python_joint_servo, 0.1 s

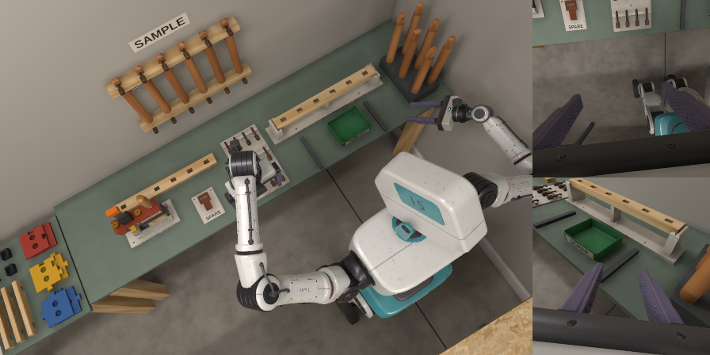R joints -36 54 31 108 106 -46 -54, 443 -398 121, 71 50 -50, 56 -83 -4, 58. L joints -15 139 43 86 138 -106 30, 381 303 485, 0 0 -100, 0 -100 0, 128. Torso joints 388. Base. Camera 13 348 1631, 33 -8 -94, -53 -84 -12
right.servo_j([-0.627, 0.937, 0.549, 1.889, 1.855, -0.811, -0.950])
right.gripper.move(0.058)
left.servo_j([-0.268, 2.432, 0.756, 1.507, 2.413, -1.858, 0.522])
left.gripper.move(0.128)
torso.move(0.388)
base.move(0.000, 0.000, 0.000)

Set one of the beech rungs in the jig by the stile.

right.servo_j([-0.594, 0.977, 0.534, 1.792, 1.796, -0.766, -0.879])
left.servo_j([-0.269, 2.432, 0.755, 1.508, 2.413, -1.857, 0.522])
